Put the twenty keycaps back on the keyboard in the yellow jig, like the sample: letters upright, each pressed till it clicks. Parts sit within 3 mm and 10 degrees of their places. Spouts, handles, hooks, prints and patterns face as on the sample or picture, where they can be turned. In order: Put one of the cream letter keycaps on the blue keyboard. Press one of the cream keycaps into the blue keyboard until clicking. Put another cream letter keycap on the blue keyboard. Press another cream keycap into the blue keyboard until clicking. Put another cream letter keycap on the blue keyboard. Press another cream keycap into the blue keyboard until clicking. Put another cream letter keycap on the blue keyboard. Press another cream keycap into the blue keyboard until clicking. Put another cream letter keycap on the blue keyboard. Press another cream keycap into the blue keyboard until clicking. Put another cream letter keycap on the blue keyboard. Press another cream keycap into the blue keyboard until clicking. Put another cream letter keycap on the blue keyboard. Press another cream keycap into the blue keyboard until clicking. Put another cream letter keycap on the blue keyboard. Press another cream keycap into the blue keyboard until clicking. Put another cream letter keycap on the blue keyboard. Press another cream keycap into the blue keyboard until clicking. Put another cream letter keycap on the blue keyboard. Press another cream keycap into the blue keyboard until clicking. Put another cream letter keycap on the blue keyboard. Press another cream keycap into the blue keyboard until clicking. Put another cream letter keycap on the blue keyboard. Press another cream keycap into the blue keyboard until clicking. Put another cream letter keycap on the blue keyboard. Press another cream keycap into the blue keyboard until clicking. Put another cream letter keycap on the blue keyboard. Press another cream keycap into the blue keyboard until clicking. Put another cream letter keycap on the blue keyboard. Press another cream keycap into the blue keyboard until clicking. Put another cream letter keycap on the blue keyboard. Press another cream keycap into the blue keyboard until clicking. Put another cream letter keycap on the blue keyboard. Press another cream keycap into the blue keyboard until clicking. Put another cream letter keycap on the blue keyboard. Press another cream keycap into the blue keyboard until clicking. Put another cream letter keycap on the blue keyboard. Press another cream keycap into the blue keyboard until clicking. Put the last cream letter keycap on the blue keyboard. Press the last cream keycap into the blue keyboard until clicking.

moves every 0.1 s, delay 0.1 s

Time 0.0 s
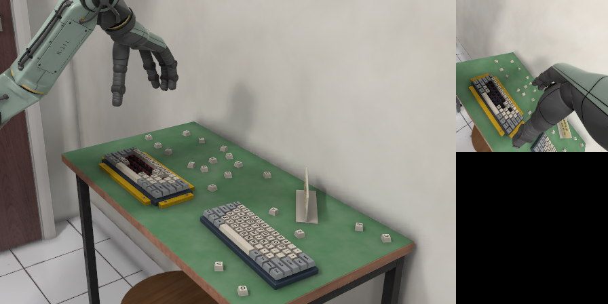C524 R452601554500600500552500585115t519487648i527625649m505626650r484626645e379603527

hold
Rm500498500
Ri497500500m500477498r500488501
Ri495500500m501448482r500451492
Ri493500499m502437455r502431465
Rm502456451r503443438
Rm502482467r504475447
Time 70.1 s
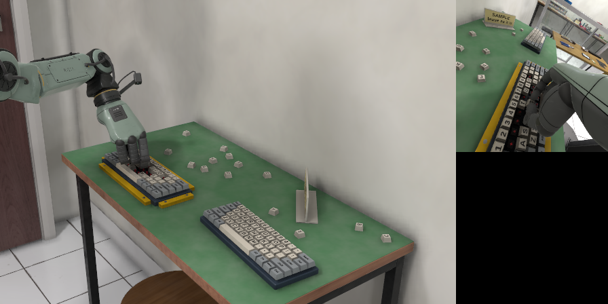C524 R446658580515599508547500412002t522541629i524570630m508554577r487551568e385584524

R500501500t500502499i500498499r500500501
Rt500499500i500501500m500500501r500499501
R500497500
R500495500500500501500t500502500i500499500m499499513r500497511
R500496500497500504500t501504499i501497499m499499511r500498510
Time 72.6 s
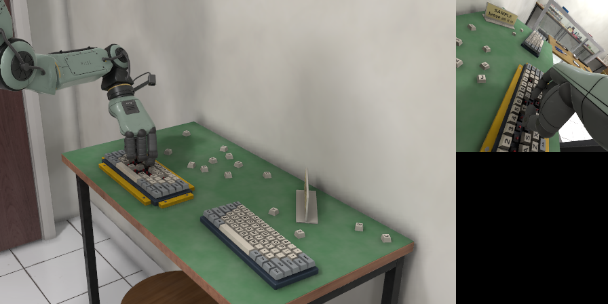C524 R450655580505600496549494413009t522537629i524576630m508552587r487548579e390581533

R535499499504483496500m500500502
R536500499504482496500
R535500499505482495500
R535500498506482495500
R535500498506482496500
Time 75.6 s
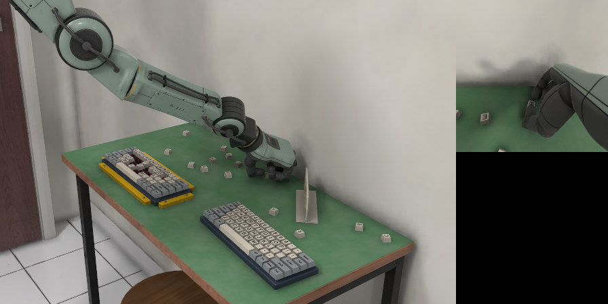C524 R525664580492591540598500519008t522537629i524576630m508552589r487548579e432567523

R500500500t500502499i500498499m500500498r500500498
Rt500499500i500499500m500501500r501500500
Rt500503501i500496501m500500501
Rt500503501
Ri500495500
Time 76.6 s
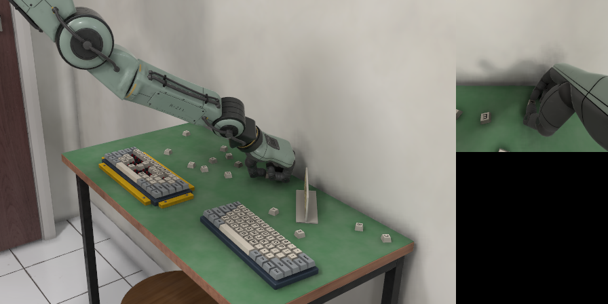C524 R525664580492591540598500519002t522541629i524570631m508552589r487548579e433566524

R494497500500503500500t500504498i501496498m500500496
R489494499500505500500m500500496r500500497
R483492499500507500500i500496499m500500496r500500497
R479492499500510500500m500500496r500500497
R476493499500511500500m500500497r500501497
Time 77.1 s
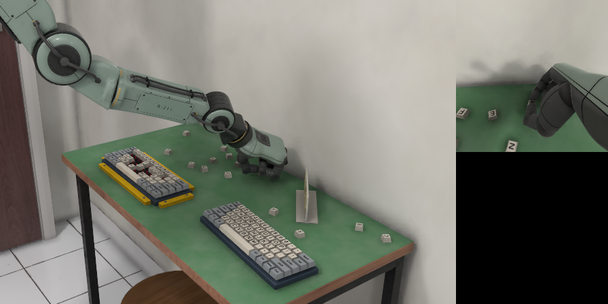C524 R520661580496591540599500510002t522541629i524570631m508552582r487548573e422573521

R474493499500512500500
R472494499500513500500
R470495499500514500500i501496498m500501499r499501499
R468494499500515500500
R466494499500516501500
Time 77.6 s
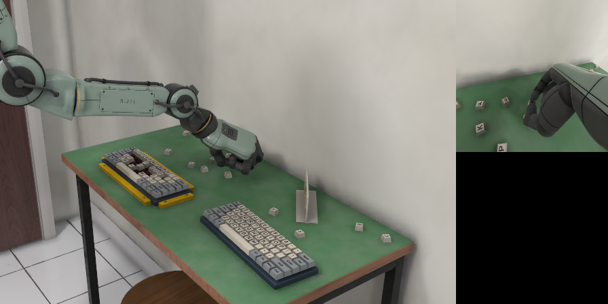C524 R505657579506591540599500485002t522541629i524570631m508553579r486550570e401582517

R465495499500517501500
R462495498500518500500
R460495498500518500500
R460496499500519501500
R460497499500519501500
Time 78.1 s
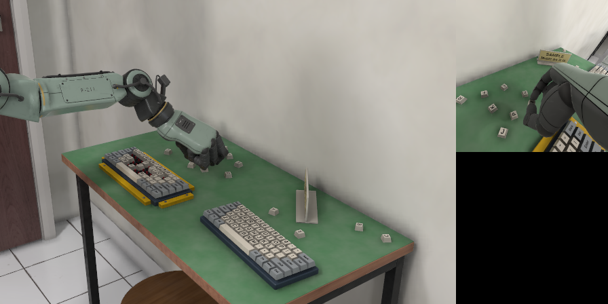C524 R485654578520591536588499453002t522541629i524570631m508553579r486550570e384586511

R460497500500519501500
R459498500500519501500
R459499499499519501500
R459500499499519501500
R460502500500519502500
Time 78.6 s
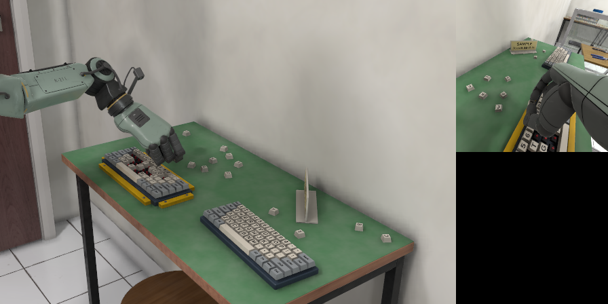C524 R464652577532591527566499425002t522541629i524570631m508553579r486550570e379586509

R464506500500517502500
R473509500499512502500
R483510500499507502500
R492507501
Rt501503499
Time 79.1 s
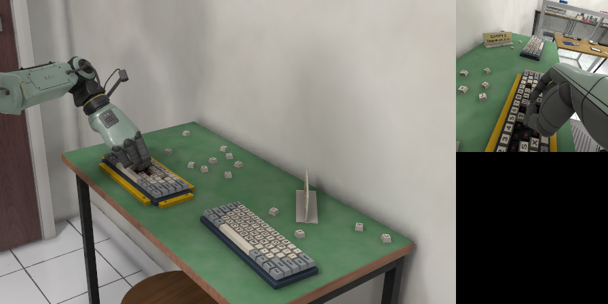C524 R449655577537591519546500411002t522541629i524570631m508553579r486550570e379586513

R500500500500500501500
R500500500
R500501501t501505498i501494497m500500499
R500503501t501506497m500500498r500501499
R500505500i501493496r500501498
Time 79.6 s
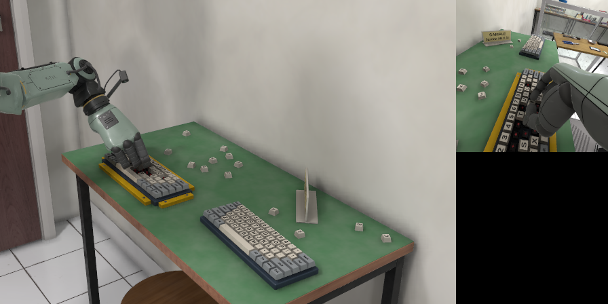C524 R449655577536591519546500411002t523540629i525570631m508553579r486550570e379586514

R500506500t501507497m500501498
R500506500r500501498
R500505500
R500503500t501504498i501496498
Rt500501500i500499500r500499501
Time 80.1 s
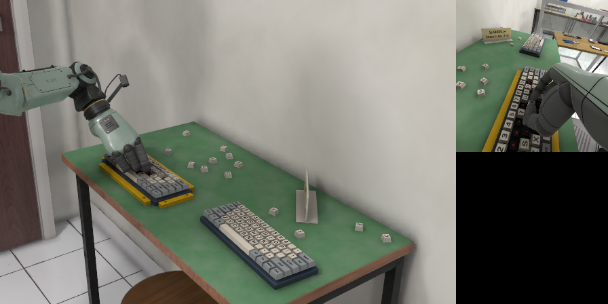C524 R449658577536591519546500411003t523540629i524570631m508554576r486552567e380586515

Rt500499500i500501500
hold
R500500500t500498500
R500497500i500501500
R500496500499500502500t499503500i500497500m500498513r501497511
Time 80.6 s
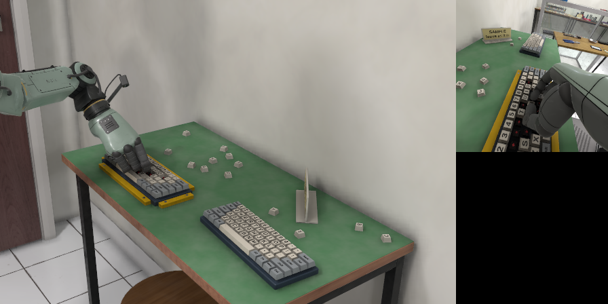C524 R449658577536591519546500411004t523539629i524571631m508554576r486551568e380586515

R500496500495500507500t499506500i500495500
R501498501493501510500i501495500
R501499501492501511500t500504500i501494499
R501499501491500511500t500503500
R501499501491500511500t500504500i500498500
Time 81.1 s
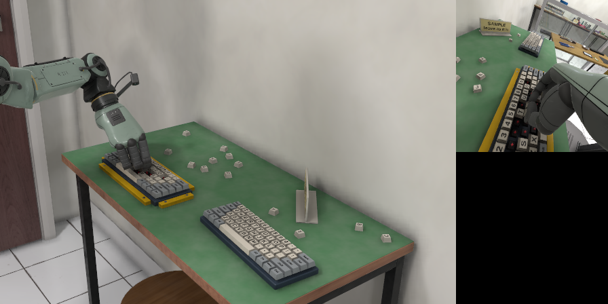C524 R449657577522597509546498411000t522545629i525564631m508552589r487548579e383585520

R501499501492501512500t500504500i500499500
R501499501492501512500t500500499
R501500501493500509500t501502499i501497499m500500499r500501499
R500503501496500505500m500500497r500501497
R500506500499502501500i500497499m500500496r500500497
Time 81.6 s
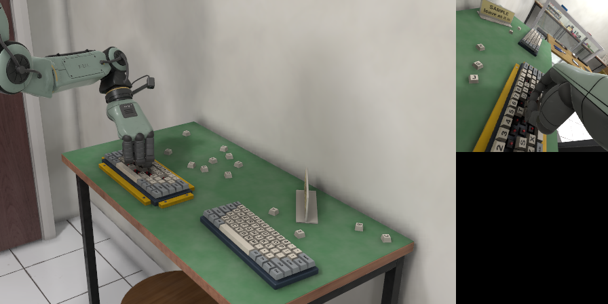C524 R448657577503600495546494411000t522547629i526563631m508552588r487549578e389582530

R500509499500504500500t500502499m500500496r500500497
R499513499500505500500i500498499m500500497r500501497
R499519499t501504498i501496498m500500497
R499521498500501501500t501505499i501496499m500500496r500500497
R499520498t501505500r500500497
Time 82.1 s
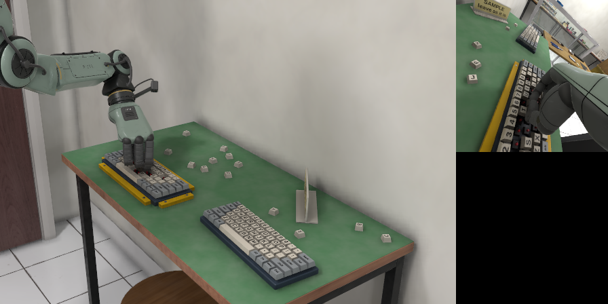C524 R448659577504600495540494409000t522548626i526562627m508553582r487550574e392580534

Rm500500496r500501497
Rr500501497
Rm500501497r500501497
R500514498t501504501i500495501m500501499
R500501498t501498502i499502502m500500504r500499503
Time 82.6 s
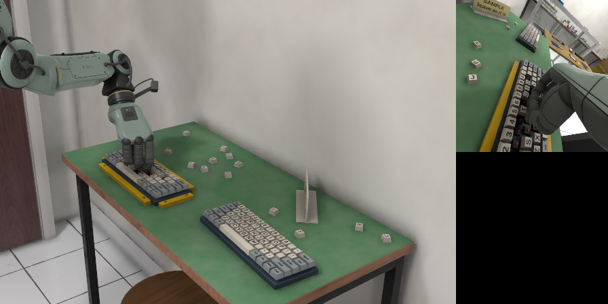C524 R448659577503600496540495409000t522548625i526562627m508553577r487551569e391580534

R502491498499498501500t500491503i498511503m500498509r500497508
R508489499499494500500t500487503i498515502m499499511r500498510
R514490500500490499500t500490501
R519494499502485498500m500500503r500500504
R523497500502482498500m500501501
